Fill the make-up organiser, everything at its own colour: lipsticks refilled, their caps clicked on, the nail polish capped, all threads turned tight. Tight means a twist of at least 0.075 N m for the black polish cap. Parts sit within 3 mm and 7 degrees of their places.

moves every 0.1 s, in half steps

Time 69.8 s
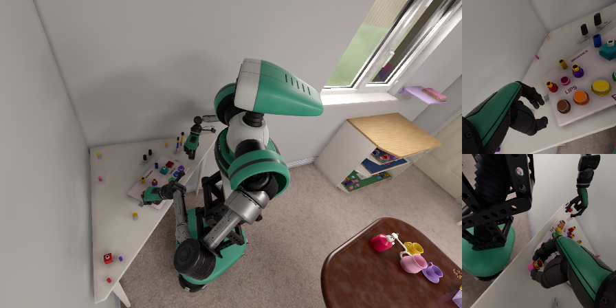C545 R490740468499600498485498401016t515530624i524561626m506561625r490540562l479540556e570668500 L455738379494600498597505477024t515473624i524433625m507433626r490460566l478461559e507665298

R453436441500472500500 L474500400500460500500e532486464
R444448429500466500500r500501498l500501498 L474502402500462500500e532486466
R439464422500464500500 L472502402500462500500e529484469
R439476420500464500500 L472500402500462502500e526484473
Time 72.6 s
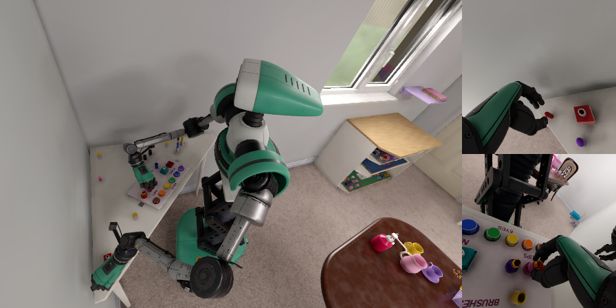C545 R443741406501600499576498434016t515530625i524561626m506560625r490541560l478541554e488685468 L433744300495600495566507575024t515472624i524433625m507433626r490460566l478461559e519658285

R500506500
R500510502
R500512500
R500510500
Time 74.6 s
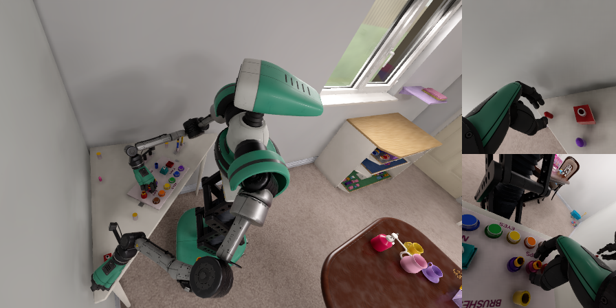C545 R443744406500600498576499434031t515523625i524570626m506570626r490541565l479539559e488686467 L433745300495600495566507575024t515472624i524433625m507433626r490460566l478461559e519658285

R492454507500504500500r500499501 L500524502
R485446515500508500500r500499501l500500501 L500524502t500498500i500502500m500503500
R466452536500518500500 L502520500t500495500i500505500m500506500
R446462554500526500500 L502514500
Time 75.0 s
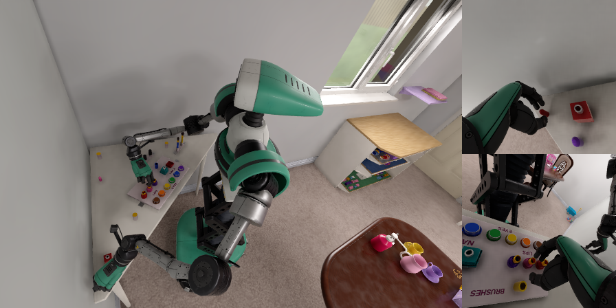C545 R438734411500600499569499428031t515523625i524570626m506570626r490540566l478539560e488684471 L433749300496600495566506575018t515470624i524436625m507437626r490460566l478461559e518661287

R435470566500532500500 L500506500t500495500i500505500m500506500
R433474568500534498500 Lt500496500i500505500m500506500
R435472568502532498500 Lt500496500i500505500m500506500
R435466564502532500500 Lt500496500i500505500m500506500
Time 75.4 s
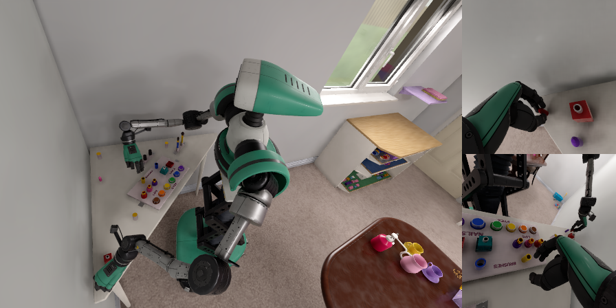C545 R424728425500600499550499414031t515523625i524570626m506570626r490540566l478539560e485680476 L433750300495600495566507575007t515465625i524442626m507444626r490460566l478461559e518661287

R441462559502530500500 Lt500495500i500506500m500506500
R448462552502526500500 L500498500t500499499i500503499m500502499
R461468541502520500500 L501484504t500494498i499502499m499503498r500500499l501499499
R474478527500512502500 L501468515r500500497l501499498
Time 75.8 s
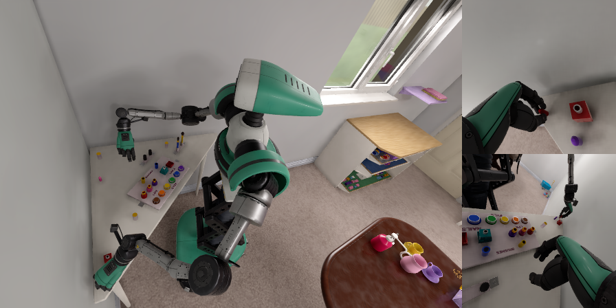C545 R414721435500600499534499406031t515523625i524570626m506570626r490540566l478539560e481675479 L433748301495600495566507575005t515465625i524444626m506446626r490460566l479461559e518661287

R487490514500506502500 L503454542500502500500t501492498i499502499l501500497
L506452571500504500500m500503499r500500497l500500497e487490501
R500498502 L506460595500504500500i500504499r500500497e475500513
L506472606500506498500e468512524
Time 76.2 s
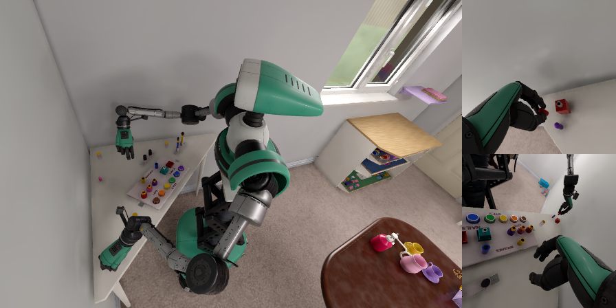C545 R413720437500600499533500406031t515523625i524570626m506570626r490540566l478539560e481675480 L435739317495600495568507573004t515464624i524443626m506446626r490460562l479461556e516659287

L507484612500506498500t500494499i499504499r500499498l500499499e466522534
L505488611500506500500e463524541
L507492612500506500500e461526547
L509494610500506500500e460526553
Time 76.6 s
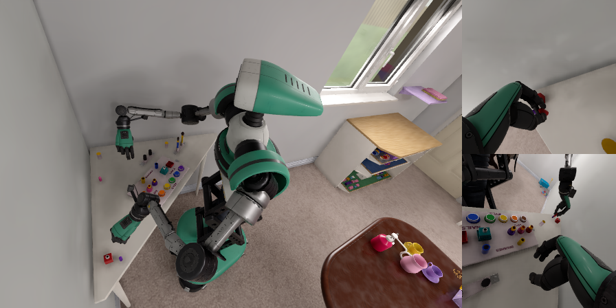C545 R413720437500600499533500406031t515523625i524570626m506570626r490540566l478539560e481675480 L436737340495600496571507570004t515464625i524443626m506447626r490459560l478460555e509664295

L509492612500506500500e461526557
L507490612500506500500e460524563
L507490612500506498500e461522567
L507488610500506498500e464520572
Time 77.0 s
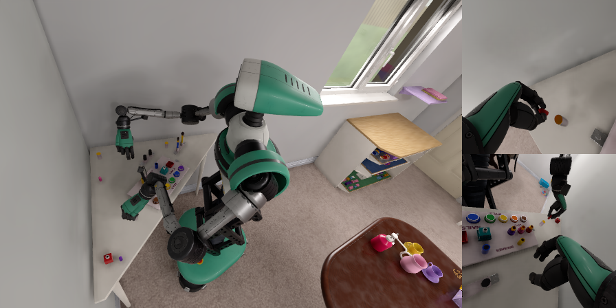C545 R413720437500600499533500406031t515523625i524570626m506570626r490540566l478539560e481675480 L437735361495600496574507567004t515464625i524443626m506447626r490459560l478460555e501669308

L507488610500506500500e467518577
L509490610500506500500e469514581
L509492610500506500500e474512584
L507494604e478510583
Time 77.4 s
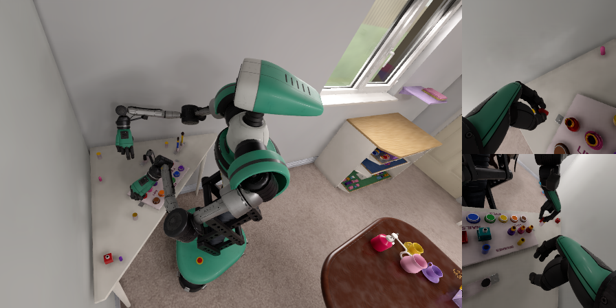C545 R413720437500600499533500406031t515523625i524570626m506570626r490540566l478539560e481674480 L439733384495600496577507564004t515464625i524443626m506447626r490459560l478460555e494672325

L506504579502504500500
L504516550
L501516523500502500500
L501508506
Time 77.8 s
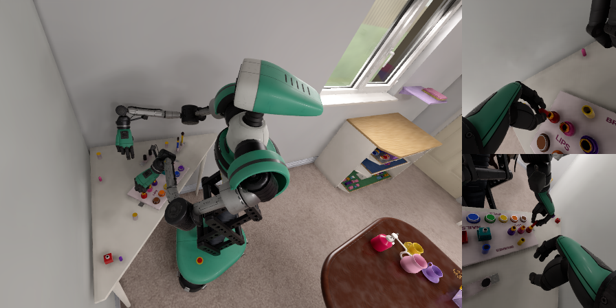C545 R413720437500600499533499406031t515523625i524570626m506570626r490540566l478539560e481675480 L440735396495600496578507563004t515464625i524443626m506447626r490459560l478460555e493674336

hold
L500500498
hold
hold
L500500500
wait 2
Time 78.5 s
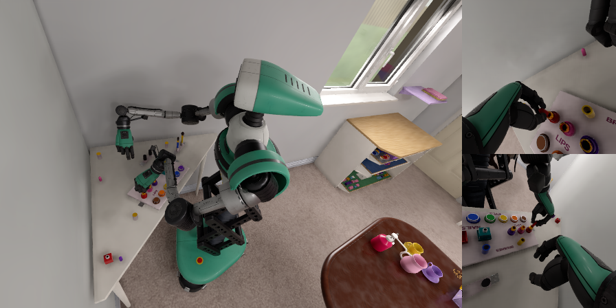C545 R413720437500600499533500406031t515523625i524570626m506570626r490540566l478539560e481675480 L440736396495600496578507562004t515464625i524443626m506447626r490459560l478460555e493674336

Lt500494498m500501500l500500499
L500500500498500502500
L502502500496500501500
L502506500
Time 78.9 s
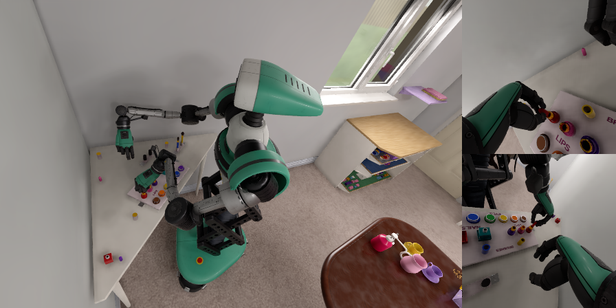C545 R413720437500600499533500406031t515523625i524570626m506570626r490540566l478539560e481675480 L440736396494600494578508562004t515464625i524443626m506446626r490459560l478460554e493674337

L500510500498500500500
L500512500
L500512500
L500512500
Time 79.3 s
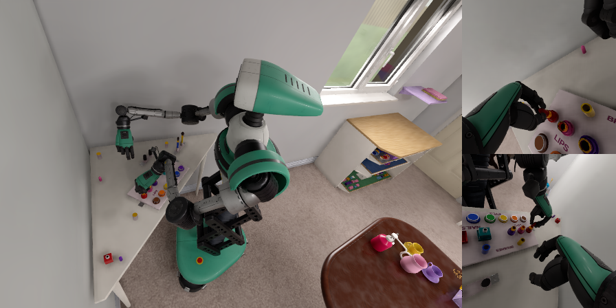C545 R413720437500600499533500406031t515523625i524570626m506570626r490540566l478539560e481675480 L440739396495600493578508562004t515464625i524443626m506446626r490459560l478460554e493675338

L500510500m500502499
L502508500t500498499i500502499m500501499
L502506500t500501500i500499500m500499500
Lt500501500
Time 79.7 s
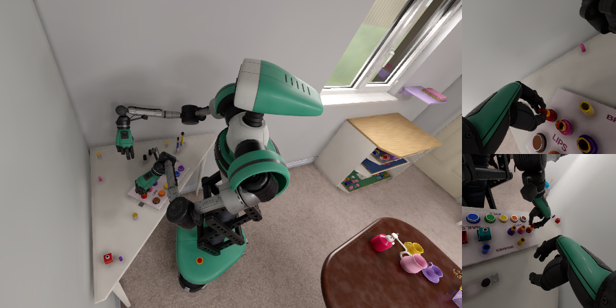C545 R413720437500600499533500406031t515523625i524570626m506570626r490540566l478539560e481675480 L440740396494600494578508562006t515465625i524442626m506446626r490459560l478460554e494676338

Lt500502500i500498500m500498500
Lt500502500i500498500m500497500
Lt500504500i500496500m500495500
Lt500507500i500493500m500489500r500500502l500500502
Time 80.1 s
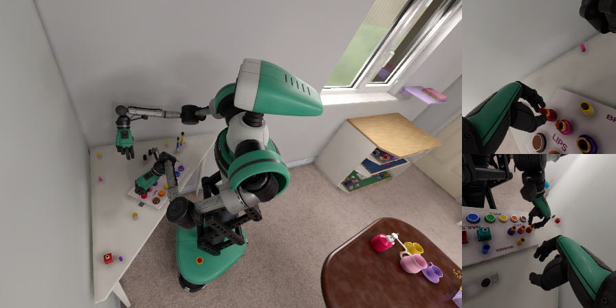C545 R413720437500600499533500406031t515523625i524570626m506570626r490540566l478539560e481675480 L440740396494600494578508562010t515467625i524440626m506443626r490459560l478460554e494676338

Lt500505500m500491500r500501503l500500503
Lr500502503
Li500499500m500499500r500501503
R500500498t500504500i500497500m500497500 L500498500l500500502
R493506492500506500500t500505499i500497499m500498499l501500499 L500484500t500501500i500499500m500500499
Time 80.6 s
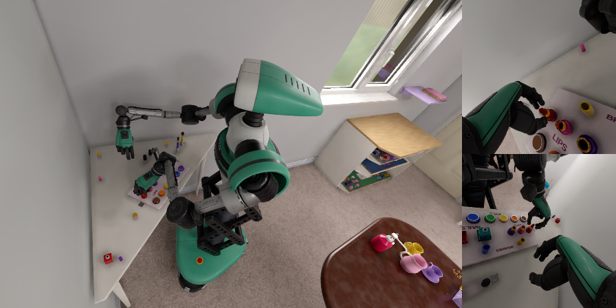C545 R413720437500600499533500406030t515524625i524569626m506570626r490540566l478539560e481675480 L440740396494600494578508562022t515472625i524434626m506434626r490461564l478460557e494676338

R482514486502512502500t500507498i500496499m500497499r500500498l501501498 L500468498r500499501
R466524476501520506500t500501500i500499500m500498500r500500501l501500500 L497464483500510500500r500499501l501501502
R456532468500528510500t500499500r500500501l500500501 L497470465500522498500e494478440
R449536461499532512500r500500501l500500501 L498480451500530498500l501501501e500474420
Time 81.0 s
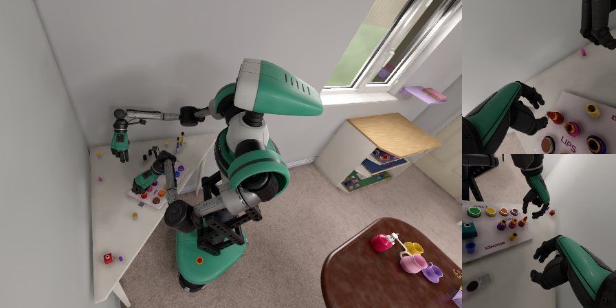C545 R406725432496600500519501402023t515528624i524566626m506567625r490540566l479539559e480675476 L440734393494600494582508556024t515473625i524433626m506434625r490460566l479461560e493673331

R446536458498534512500 L499488445500536498500e508474414
R444530457498534512500 L498494442500538498500e516472413
R443524459498536512500 L497494444501538496500e522470417
R443520459497536514500 L497494444503536496500e525468419
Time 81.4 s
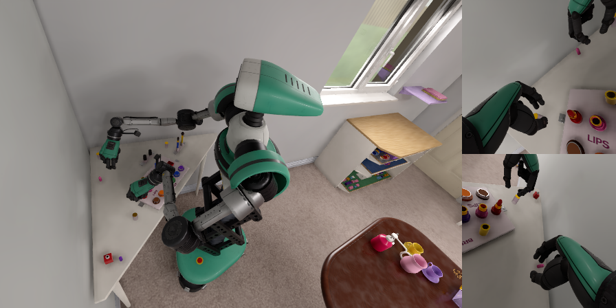C545 R394731423489599500495499400024t515527624i524567626m506566625r490540566l479539560e477675468 L439732381495600496594506532024t515472625i524433626m506434625r490460566l479461560e496667314

R445520460495536513500 L500498443502536498500e529466422
R446520458495534513500 L500498443500536498500
R447526460495532513500 L498496442500538498500
R461534471496524509500 L498500442502538498500
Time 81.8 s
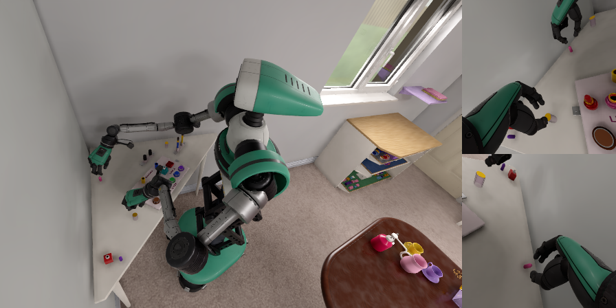C545 R382736415481598500471495405024t515527624i524567626m506566625r490540566l479539560e475674459 L439731370496600497600504506024t515472625i524433626m506434625r490460566l479461560e502660298

R479536485499514506500 L498500442502536498500
R491526494499506504500 L499498445502536500500
R496514499 L499498445502538500500e534458456
L500500443500538498500e528456463
